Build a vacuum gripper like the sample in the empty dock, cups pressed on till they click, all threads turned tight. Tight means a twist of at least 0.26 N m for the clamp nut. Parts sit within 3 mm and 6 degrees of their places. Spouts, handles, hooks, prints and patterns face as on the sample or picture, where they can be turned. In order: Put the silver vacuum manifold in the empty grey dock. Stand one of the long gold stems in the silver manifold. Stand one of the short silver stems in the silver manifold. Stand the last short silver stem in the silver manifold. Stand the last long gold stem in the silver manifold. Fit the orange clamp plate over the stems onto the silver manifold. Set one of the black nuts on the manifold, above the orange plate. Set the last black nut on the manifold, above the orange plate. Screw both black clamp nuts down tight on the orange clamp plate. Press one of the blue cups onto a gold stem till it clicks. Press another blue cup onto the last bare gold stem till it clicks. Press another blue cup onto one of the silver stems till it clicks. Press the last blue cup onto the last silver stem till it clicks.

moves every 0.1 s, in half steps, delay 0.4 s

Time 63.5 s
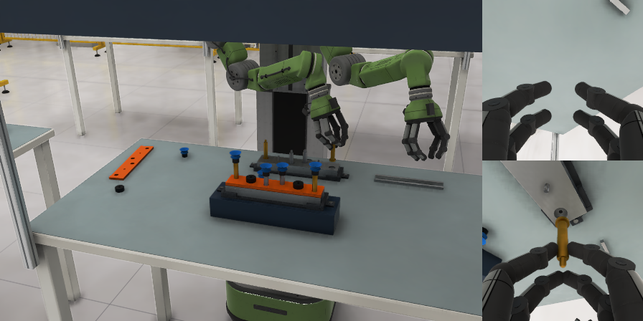C525 R573651605532588465575500566007t518489647i518512647m482506645r482495645e503617682 L626643562508591458598500519025t518521647i518480647m482479647r482521647e588607654

hold
R497498503
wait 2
R498512501
R497524499
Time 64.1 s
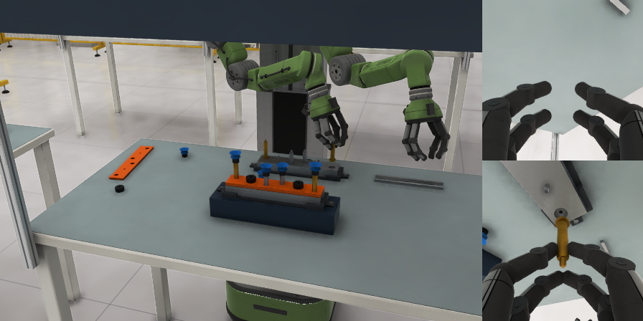C525 R573651606532588465575500566007t518489647i518512647m482506645r482495645e503617682 L626643562508591458598500519025t518521647i518480647m482479647r482521647e588607654

R497526499499500503500
R498518501
R499514503
R500514504
hold
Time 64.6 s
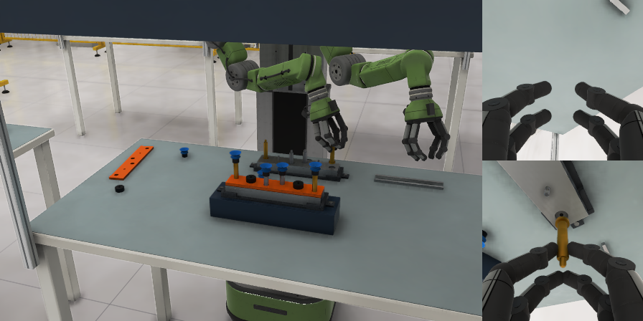C525 R573654605531588465575500566007t518489647i518512647m482506645r482495645e503617683 L626643562508591458598500519025t518521647i518480647m482479647r482521647e588607654

R497508503
hold
hold
R497494503
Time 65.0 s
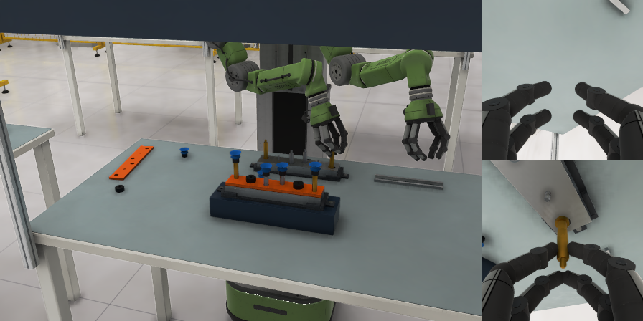C525 R573657605531588464575501566007t518489647i518512647m482506645r482495645e503618683 L626643562508591458598500519025t518521647i518480647m482479647r482521647e588607654

R497482503502500499500
R499476503
R499478503501502497500
R499486503
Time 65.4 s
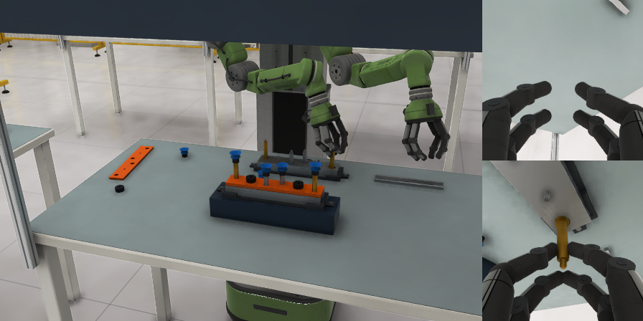C525 R573657605531588464575501566007t518489647i518512647m482506645r482495645e503618683 L626643562508591458598500519025t518521647i518480647m482479647r482521647e588607654

hold
hold
R499498503
hold
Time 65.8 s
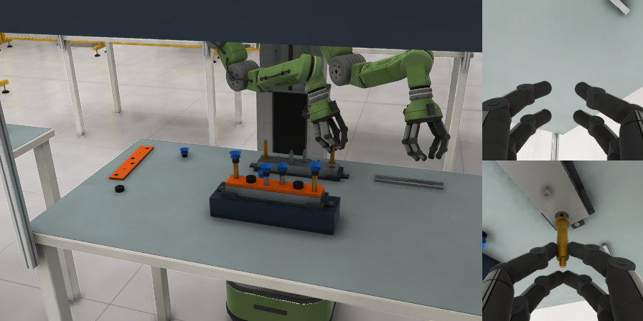C525 R573653605531588465575499566007t518489647i518512647m482506645r482495645e503617682 L626643562508591458598500519025t518521647i518480647m482479647r482521647e588607654

R499506503498498501500
R499516503
R499518503
R498514501498500501500
R499512503
R499510503
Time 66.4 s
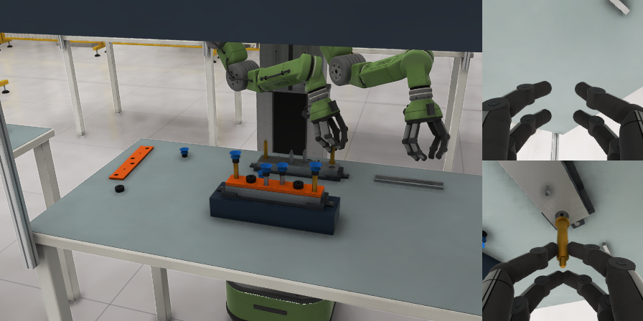C525 R573654605531588465575500566007t518489647i518512647m482506645r482495645e503617682 L626643562508591458598500519025t518521647i518480647m482479647r482521647e588607654

R499506503
hold
hold
Rt500511496i500483493m500487494r500513494
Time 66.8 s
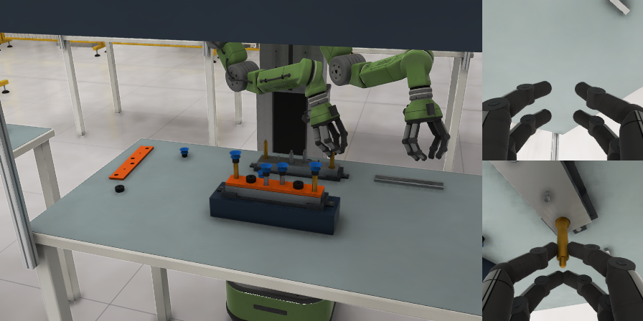C525 R573657605531588464575501566007t518489647i518512647m482506645r482495645e502618683 L626643562508591458598500519025t518521647i518480647m482479647r482521647e588607654

Rt500504499i500494498m500496498r500504498
Rt500499500i500501500m500501500r500499500
Ri500501500m500501500r500499500
Rt500498500i500502500m500501500r500499500
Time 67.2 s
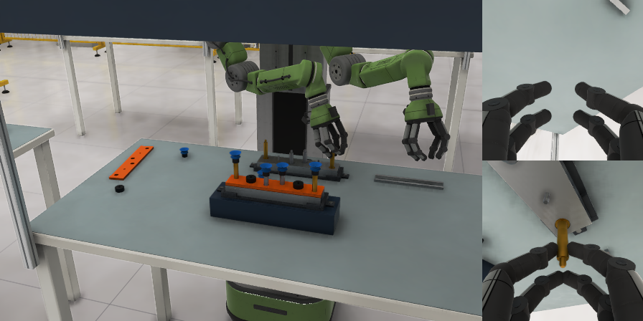C525 R573658605531588464575501566007t518489647i518512647m482506645r482495645e502618683 L626643562508591458598500519025t518521647i518480647m482479647r482521647e588607654

Rt500498499i500502499m500502499r500498499
Rt500495499i500505499m500507500r500493500
Rt500490500i500510500m500514501r500486501
Rt500486500i500514500m500518501r500481501
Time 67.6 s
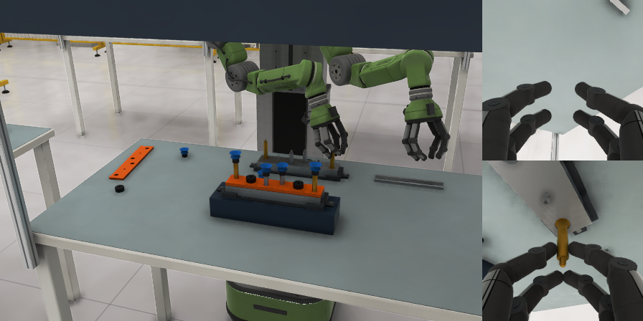C525 R573658605531588464575501566011t518487647i518514647m482508646r482493646e502618683 L626643562508591458598500519025t518521647i518480647m482479647r482521647e588607654

Rt500483500i500517500m500520501r500479501
Rt500483500i500517500m500519500r500480500
Rt500489500i500511500m500514500
Rt500495500
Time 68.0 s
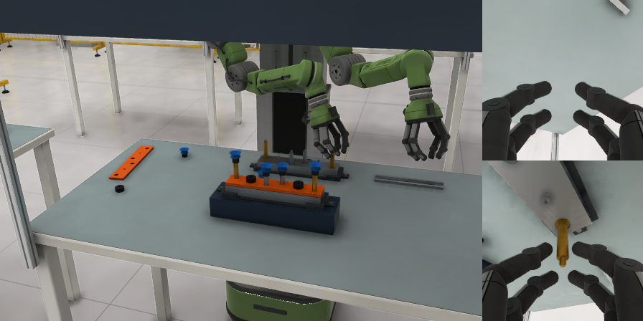C525 R573658605531588464575501566025t518479647i518521647m482516646r482484646e502618683 L626643562508591458598500519025t518521647i518480647m482479647r482521647e588607654

hold
R497496503
R493486508
R486472513
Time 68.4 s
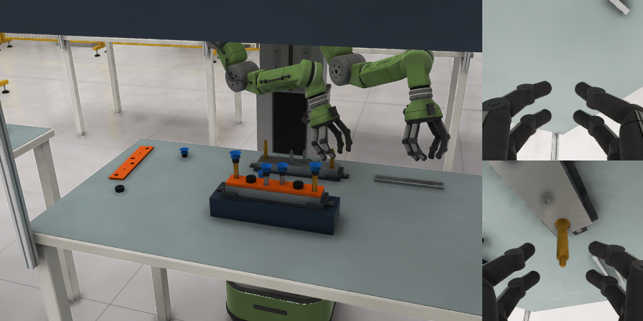C525 R573658605531588464575501566061t518461647i518538647m482537647r482463646e502618683 L626643562508591458598500519025t518521647i518480647m482479647r482521647e588607654

R471460518501502502500
R452458520503506503500
R422466516505510502500
R396478508506514504500
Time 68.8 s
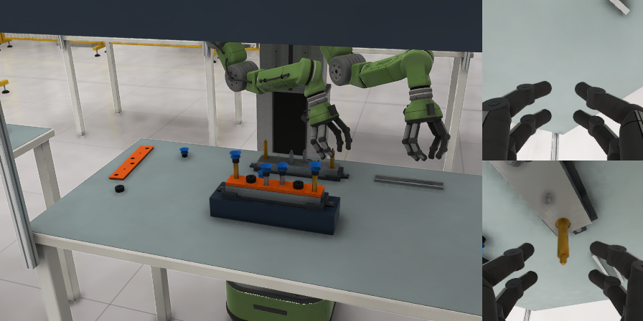C525 R572656606531588464575501566062t518461647i518539647m482539647r482461646e502618683 L626643562508591458598500519025t518521647i518480647m482479647r482521647e588607654

R384490502507516506500
R381500499508518507500
R379506500508520507500
R380506502508520507500
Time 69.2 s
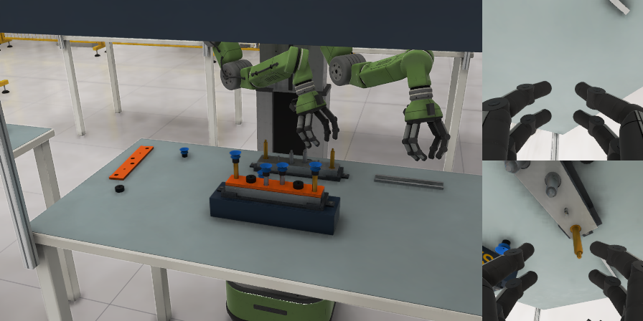C525 R559648609528589465578500562062t518461647i518539647m482539647r482461646e498618687 L626643562508591458598500519025t518521647i518480647m482479647r482521647e588607654

R382508506510520507500
R381510508510520507500
R380510511510520507500
R380512516510520507500
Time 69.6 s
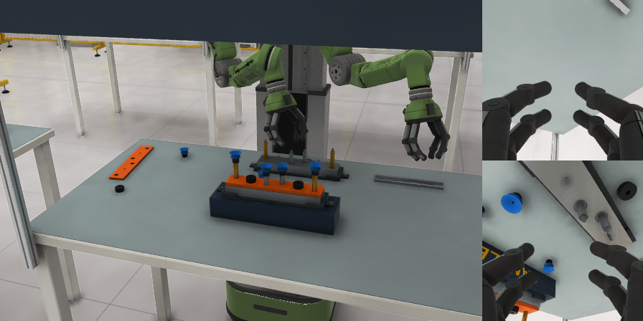C525 R534648609520592467586500552062t518461647i518539647m482539647r482461646e491618694 L626643562508591458598500519025t518521647i518480647m482479647r482521647e588607654

R380512517509520505500
R383510518509520505500
R383512523511520504500
R382514525511520504500
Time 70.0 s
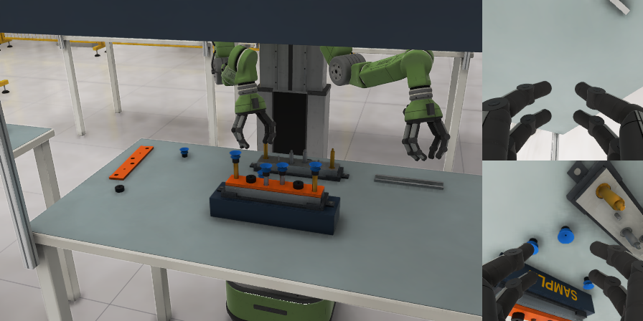C525 R509650610512595471592500539062t518461647i518539647m482539647r482461646e488617699 L626643562508591458598500519025t518521647i518480647m482479647r482521647e588607654

R383514527511520506500
R384514529511520506500
R384514531511520504500
R386514535510522502500
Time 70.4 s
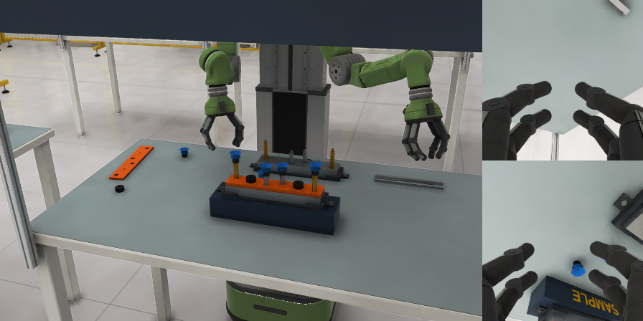C525 R484653614507597476597499526062t518461647i518539647m482539647r482461646e489616702 L626643562508591458598500519025t518521647i518480647m482479647r482521647e588607654

R386516539510522502500
R387518541512520503500
R388516543512520503500
R387516547512520501500
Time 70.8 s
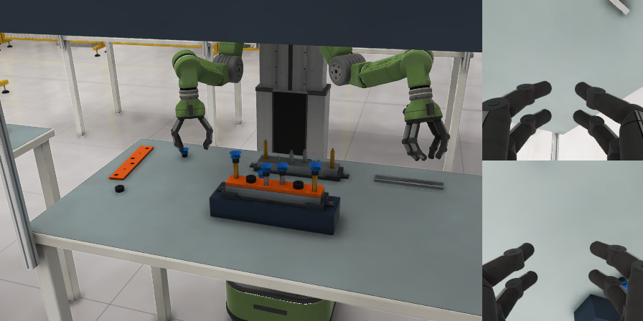C525 R459656620503598483599499511062t518461647i518539647m482539647r482461646e489615699 L626643562508591458598500519025t518521647i518480647m482479647r482521647e588607654

R388518549510520502500
R392518552510520502500
R403516549509518500500
R414514544509516500500
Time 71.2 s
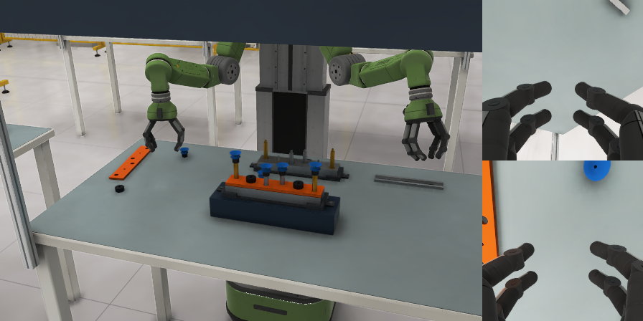C525 R436660629501600490600499496062t518461647i518539647m482539647r482461646e484615693 L626642562508591458598500519025t518521647i518480647m482479647r482521647e588607654

R435510532507512501500
R457506522505508502500
R480504514
hold
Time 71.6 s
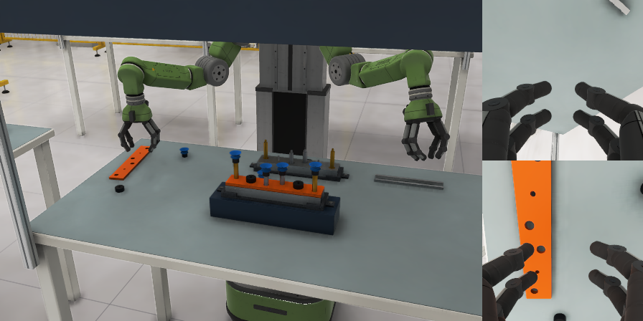C525 R414663639501600497599499483062t518461647i518539647m482539647r482461646e475614688 L626642562508591458598500519025t518521647i518480647m482479647r482521647e588607654

hold
hold
R500498500
R500500500
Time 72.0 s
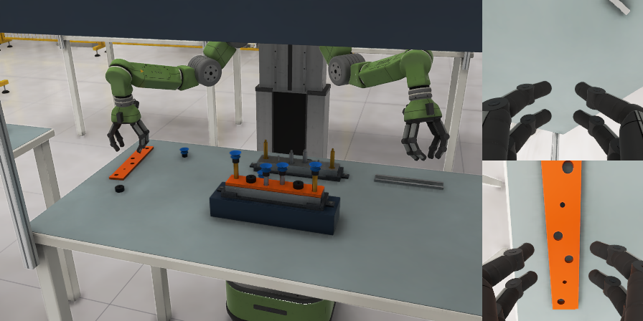C525 R406665643500600500598500478062t518461647i518539647m482539647r482461646e469613685 L626642562508591458598500519025t518521647i518480647m482479647r482521647e588607654

R502512499
R504528498
R503542501
R501548502
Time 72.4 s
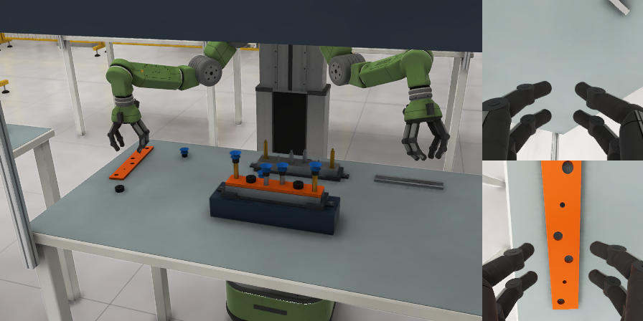C525 R406665643500600500598500478062t518461647i518539647m482539647r482461646e469613686 L626642562508591458598500519025t518521647i518480647m482479647r482521647e588607654

R501542502
R501528502
R501512502
hold
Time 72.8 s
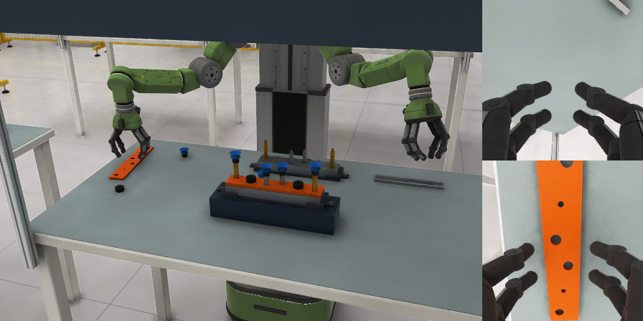C525 R406672642500600500598500478062t518461647i518539647m482539647r482461646e470614686 L626642562508591458598500519025t518521647i518480647m482479647r482521647e588607654

hold
R501502502t500505500i500495500m500495500r500505500
hold
Rt500505500r500505500
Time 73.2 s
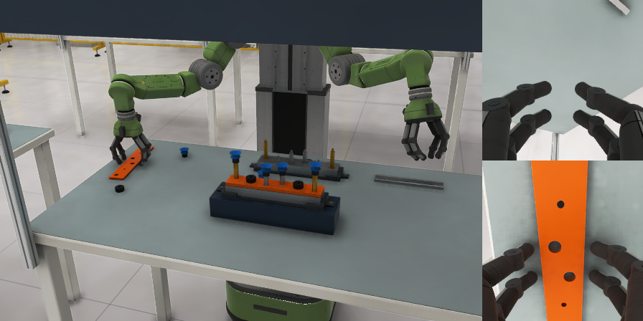C525 R406677642500600500598500478062t518461647i518539647m482539647r482461646e470616686 L626642562508591458598500519025t518521647i518480647m482479647r482521647e588607654

Rt500505500i500495500m500495500r500505500
Rt500505500i500495500m500495500r500505500
Rt500505500i500495500m500495500r500505500
Rt500506500i500495500m500495500r500505500
Rt500501499i500499500m500500501r500501500
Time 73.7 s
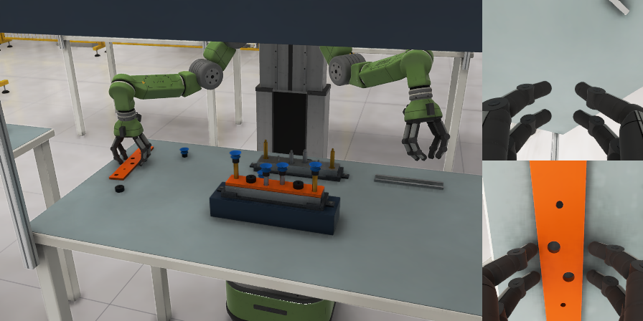C525 R406677642500600500598500478054t518466647i518536647m482536646r482465646e470616686 L626642562508591458598500519025t518521647i518480647m482479647r482521647e588607654

Rt500506499i500492499m500492499r500507499
Rt500511496i500484496m500484496r500514496
Rt500516496i500478494m500478494r500521494
hold
R501494502t500514496r500519495
R501482502
R503466501500498500500
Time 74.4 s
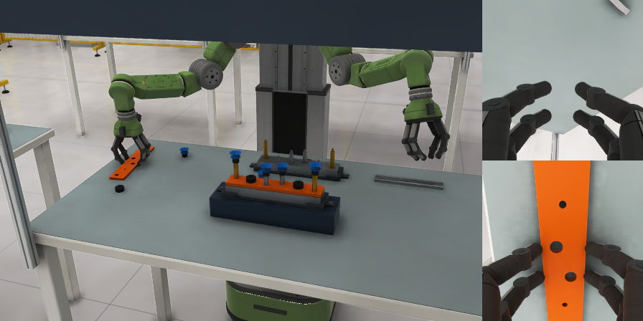C525 R406677642500600500598500478045t518471646i518532646m482532646r482471646e470616686 L626642562508591458598500519025t518521647i518480647m482479647r482521647e588607654

R511452499500496500500
R528446494500490500500
R548450489500482500500
R566460485500476500500
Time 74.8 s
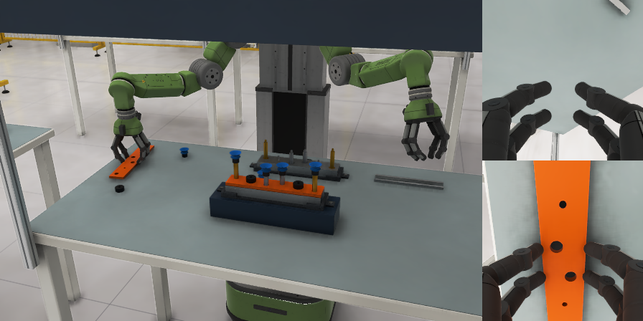C525 R406675642500600500598500478044t518472646i518532646m482531646r482472646e470616686 L626642562508591458598500519025t518521647i518480647m482479647r482521647e588607654

R577470480500472500500e538486516 Le500502500
R581476480501470497500
R583482480501470497500
R583486480499470498500
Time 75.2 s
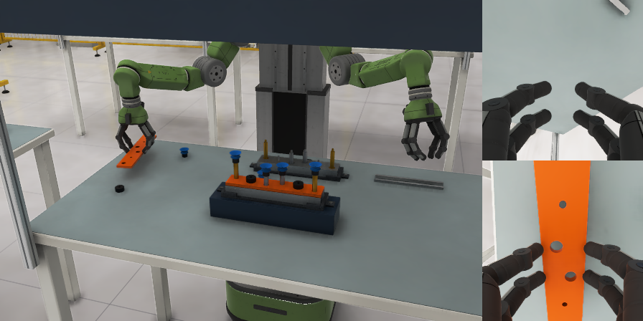C525 R414664641499600500599501488044t518472646i518532646m482531646r482472646e473614687 L626642562509591458598500519025t518521647i518480647m482479647r482521647e588607654

R581484480499470498500
R581486480499470498500
R581486480500470500500
R583486480500470500500
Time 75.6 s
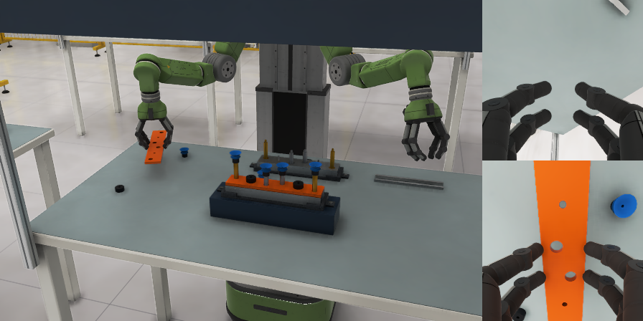C525 R431660636500600500600500510044t518472646i518532646m482531646r482472646e481612691 L626643562508591459598500519025t518521647i518480647m482479647r482521647e588607654

R583486480499470498500
R581488480499470498500
R582488482499470498500
R583488480499470498500
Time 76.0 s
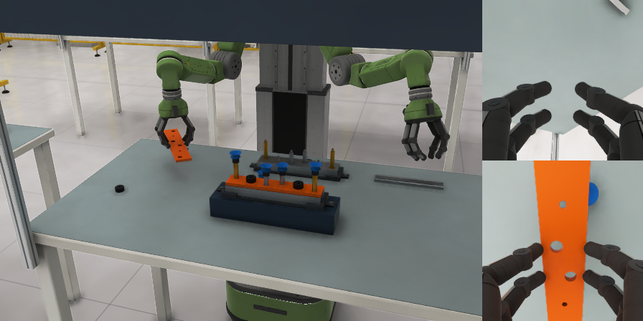C525 R449657631499600500595501532044t518472646i518532646m482531646r482472646e487611696 L626642562508591458598500519025t518521647i518480647m482479647r482521647e588607654

R581490480499470498500
R581490480501470497500
R583490480501470497500
R583490480499470498500
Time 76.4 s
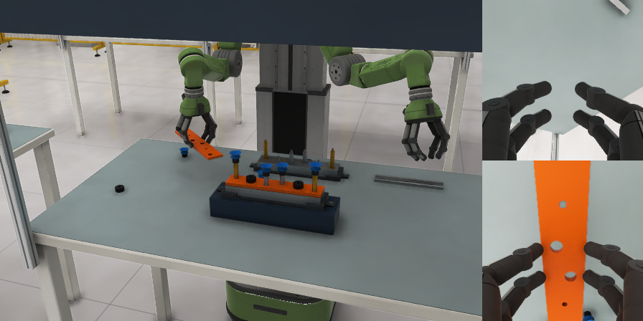C525 R467654627499600500585501552044t518472646i518532646m482531646r482472646e488610698 L626643562508591458598500519025t518521647i518480647m482479647r482521647e588607654

R582492482499470498500
R581492480499470498500
R581492480499468498500
R581492480499470498500
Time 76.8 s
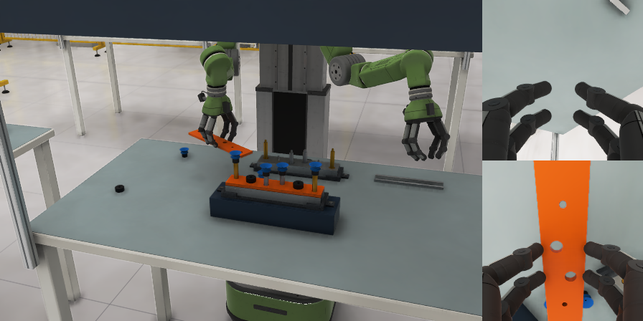C525 R485652622499600501571500570044t518472646i518532646m482531646r482472646e488609696 L626643562508591458598500519025t518521647i518480647m482479647r482521647e588607654

R581492480499470498500
R573494482499472498500
R564494486499476498500
R548494489499482498500
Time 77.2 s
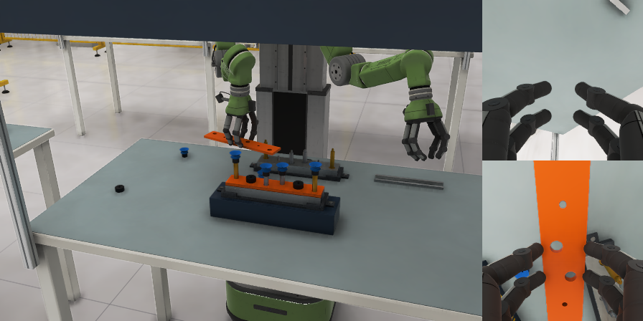C525 R503651617499600500553500585044t518472646i518532646m482531646r482472646e489608691 L626643562508591458598500519025t518521647i518480647m482479647r482521647e588607654

R534496493499488498500
R519498498499494498500
hold
R499498503
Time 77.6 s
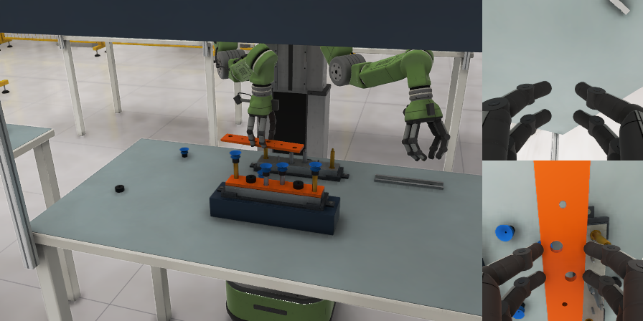C525 R518650613499600500536500593044t518472646i518532646m482531646r482472646e493607684 L626643562508591458598500519025t518521647i518480647m482479647r482521647e588607654

hold
hold
R508498503 Le503512497
R520498506500498500500
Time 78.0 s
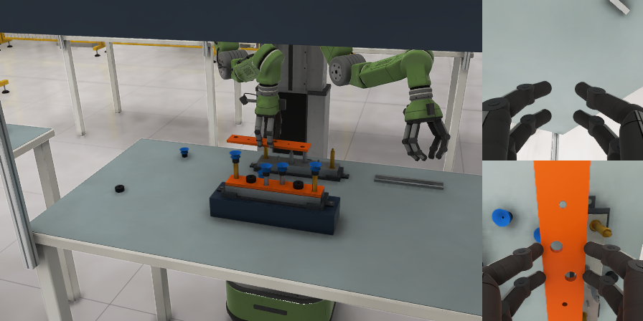C525 R522650612500600500532500595044t518472646i518532646m482531646r482472646e495607682 L626643562508591458598500519025t518521647i518480647m482479647r482521647e588607654

R538498511
R552496513
R563500517499500498500
R570500519
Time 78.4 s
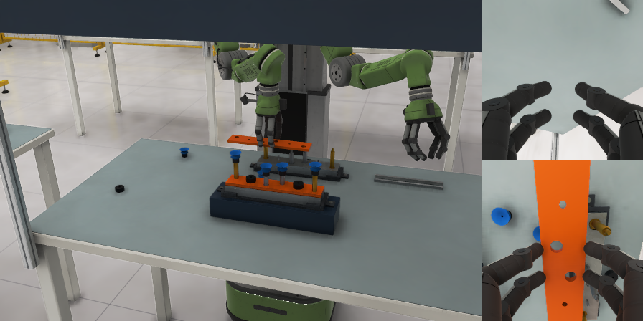C525 R523650613500600500532500595044t518472646i518532646m482531646r482472646e495607682 L626643562508591458598500519025t518521647i518480647m482479647r482521647e588608654

R565500517
R552502513
R533508509
R517514508
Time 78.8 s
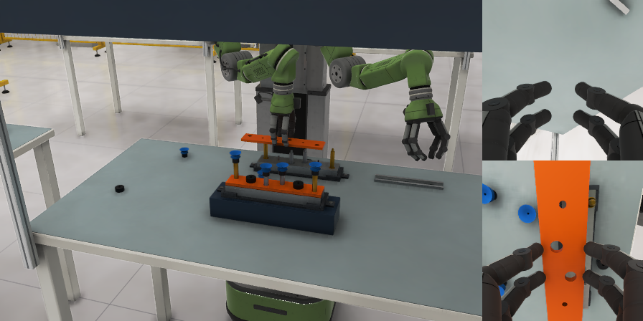C525 R535650615500600500531500595044t518472646i518532646m482531646r482472646e498608680 L626643562508591458598500519025t518521647i518480647m482479647r482521647e588609654

R505516506
R501512502499498498500
R499506503
hold
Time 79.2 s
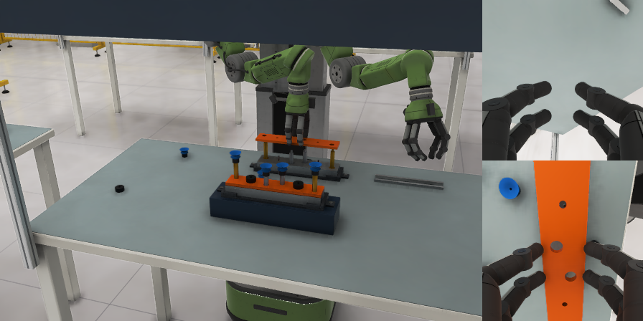C525 R545651617500600500531500595044t518472646i518532646m482531646r482472646e502609678 L626643562508591458598500519025t518521647i518480647m482479647r482521647e588609654

R499500503
hold
hold
R499502503
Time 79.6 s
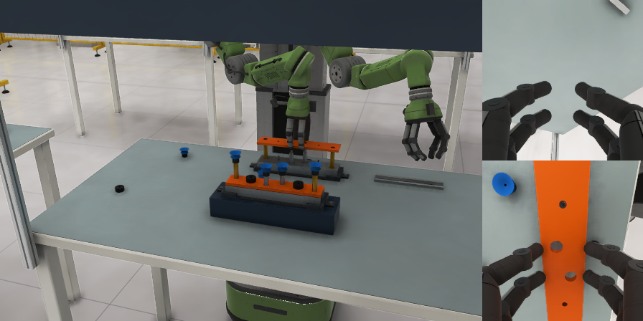C525 R545654618501600500531500595044t518472646i518532646m482531646r482472646e502610679 L626643562508591458598500519025t518521647i518480647m482479647r482521647e588609654

R499508503
R499510503
R499510503
R499510503
R497510503
R498508501
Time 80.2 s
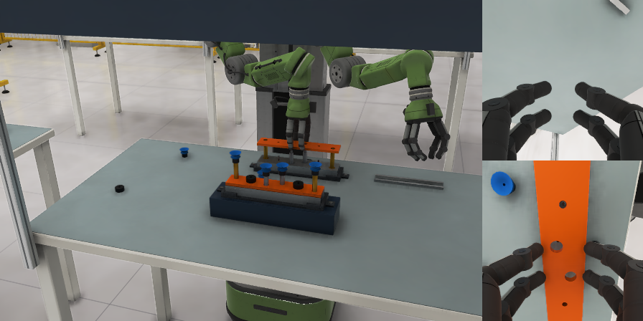C525 R546655618500600500531500595044t518472646i518532646m482531646r482472646e502611679 L626643562508591458598500519025t518521647i518480647m482479647r482521647e588609654

R499508503
R499510503
R499510503500500500500
R498508501
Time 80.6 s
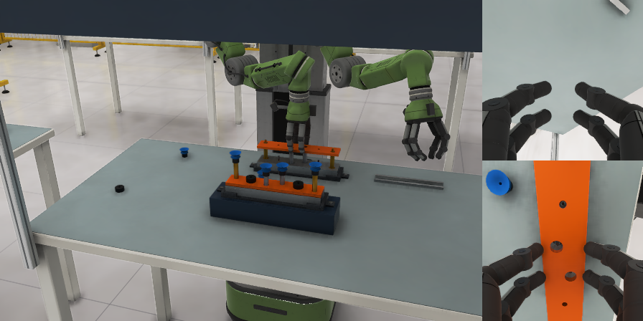C525 R546657618501600500531500595044t518472646i518532646m482531646r482472646e502612679 L626643562508591458598500519025t518521647i518480647m482479647r482521647e588609654

R499508503
R499510503
R499510503
R499510503
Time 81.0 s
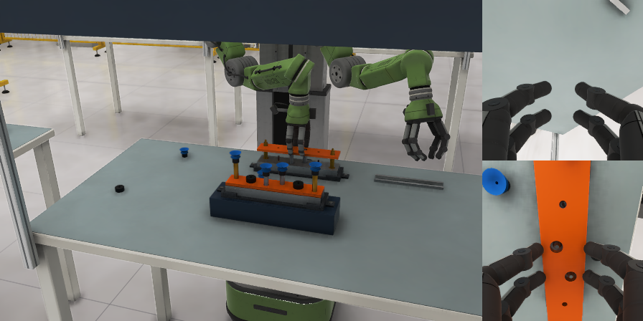C525 R546660618500600500531500595044t518472646i518532646m482531646r482472646e502613679 L626643562508591458598500519025t518521647i518480647m482479647r482521647e588609654

R499510503
R499508503
R499508503
R499510503
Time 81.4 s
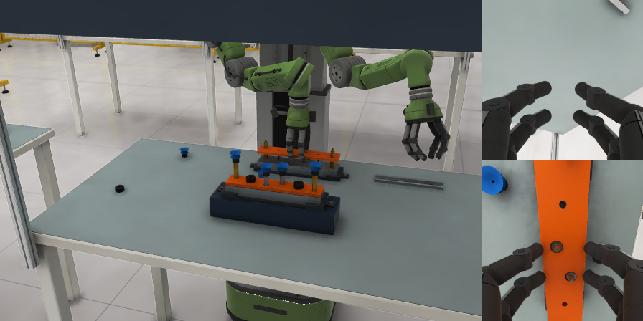C525 R546662617500600500531500595044t518472646i518532646m482531646r482472646e502613680 L626643562508591458598500519025t518521647i518480647m482479647r482521647e588609654

R499510503
R498508501
R499508503
R499510503
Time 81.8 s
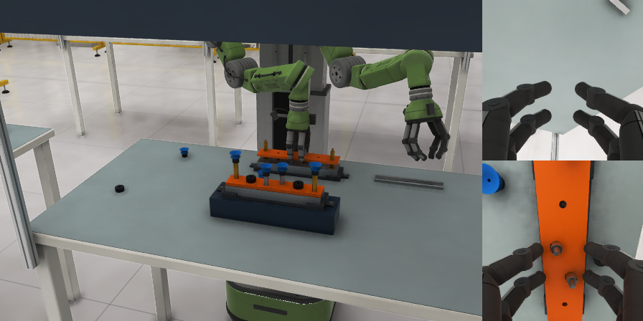C525 R546664617500600500530500595044t518472646i518532646m482531646r482472646e501614680 L626643562508591458598500519025t518521647i518480647m482479647r482521647e588609654

R499510503
R499510503
R499508503
hold
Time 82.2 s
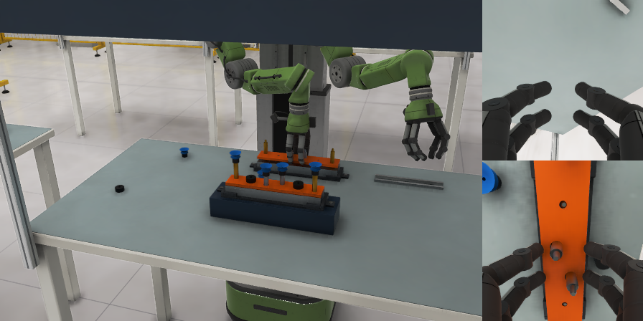C525 R546667617500600500531500595044t518472646i518532646m482531646r482472646e501615680 L626643562508591458598500519025t518521647i518480647m482479647r482521647e588609654

R497504503
hold
hold
R499498503
